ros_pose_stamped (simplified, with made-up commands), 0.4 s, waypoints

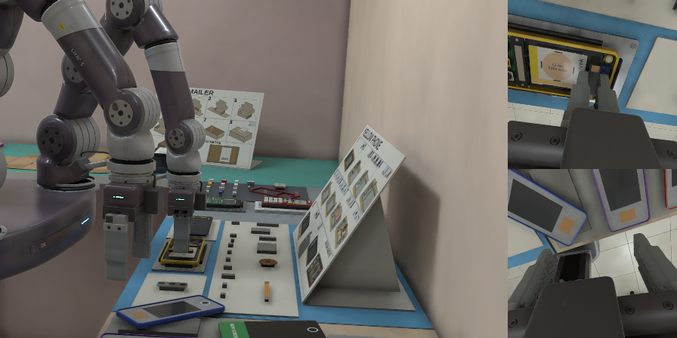R 354 -225 122, 0 0 -100, 0 -100 0, 94. L 333 127 38, 0 0 -100, 16 -99 0, 12. Base. Camera 694 -1142 455, -17 97 -19, 98 18 5
right_pose: {position: {x: 0.3542, y: -0.2251, z: 0.1223}, orientation: {x: -1.000, y: 0.000, z: 0.001, w: 0.000}}
right_gripper: {position: 0.0940}
left_pose: {position: {x: 0.3332, y: 0.1272, z: 0.0379}, orientation: {x: -0.997, y: -0.082, z: 0.002, w: 0.002}}
left_gripper: {position: 0.0116}
base: {forward: 0.0000, left: 0.0000, turn_left: 0.000}

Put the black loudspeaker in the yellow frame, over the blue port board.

right_pose: {position: {x: 0.3540, y: -0.2249, z: 0.1224}, orientation: {x: -1.000, y: 0.000, z: 0.001, w: 0.000}}
left_pose: {position: {x: 0.3323, y: 0.1269, z: 0.0327}, orientation: {x: -0.997, y: -0.082, z: 0.003, w: -0.001}}
left_gripper: {position: 0.0094}
base: {forward: 0.0000, left: -0.0001, turn_left: 0.000}
